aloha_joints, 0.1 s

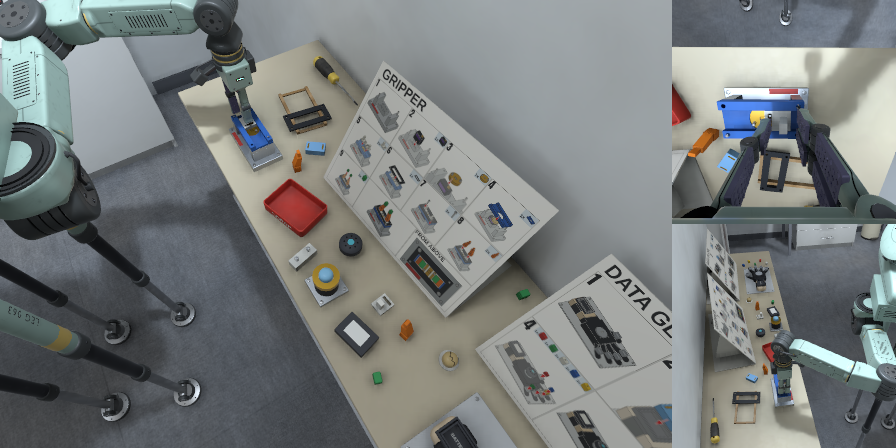R joints -100 99 79 118 77 96 144, 545 272 97, 0 0 -100, -30 96 0, 32. Torso joints 618. Base. Camera 593 -457 784, 12 48 -87, 97 -23 0
[-1.752, 1.722, 1.373, 2.052, 1.340, 1.674, 2.514, 0.27, 0.618, 0.000, 0.000, 0.000]

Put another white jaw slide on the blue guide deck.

[-1.733, 1.763, 1.322, 2.037, 1.282, 1.701, 2.458, 0.27, 0.618, 0.000, 0.000, 0.000]
